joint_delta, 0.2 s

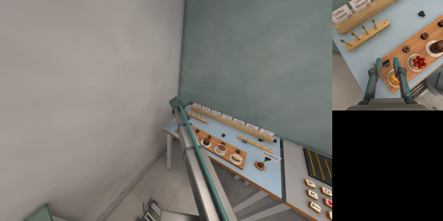R joints -17 93 128 128 -36 -87 81, 796 83 143, 27 -54 -80, -90 -43 -1, 28. Torso joints 652. Base. Camera 40 181 794, 78 10 -62, 13 -99 0

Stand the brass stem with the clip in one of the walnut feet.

R538518523523635390653500 B500500500
